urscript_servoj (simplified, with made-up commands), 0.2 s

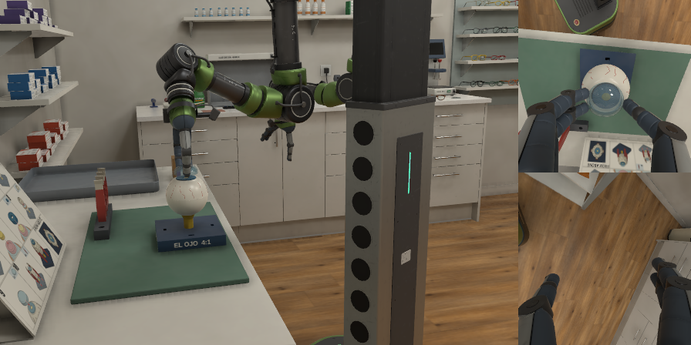R joints 0 7 87 0 -110 0, 538 -222 59, 42 0 -91, 91 0 42, 126, tips 0 -75 146, 12 74 147, -12 74 147. L joints 81 -11 127 -36 -97 -122, 66 542 186, 1 0 -100, -86 51 -1, 46, tips 0 34 146, 12 -29 147, -12 -29 147. Torso joints 789. Base. Camera -913 1221 448, 71 -66 -23, -68 -73 -2
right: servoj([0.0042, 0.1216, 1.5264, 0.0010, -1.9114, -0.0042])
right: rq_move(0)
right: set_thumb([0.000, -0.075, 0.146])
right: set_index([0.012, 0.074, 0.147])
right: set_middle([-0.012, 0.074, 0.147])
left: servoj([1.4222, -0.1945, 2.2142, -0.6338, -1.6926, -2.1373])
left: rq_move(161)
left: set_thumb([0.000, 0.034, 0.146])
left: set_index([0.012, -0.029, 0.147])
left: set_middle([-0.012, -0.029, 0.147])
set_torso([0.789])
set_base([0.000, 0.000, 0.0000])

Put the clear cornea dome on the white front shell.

left: servoj([1.4159, -0.1951, 2.2089, -0.6439, -1.6880, -2.1316])
left: rq_move(191)
left: set_thumb([0.000, 0.027, 0.145])
left: set_index([0.012, -0.024, 0.146])
left: set_middle([-0.012, -0.025, 0.146])
set_base([0.000, 0.000, -0.0001])
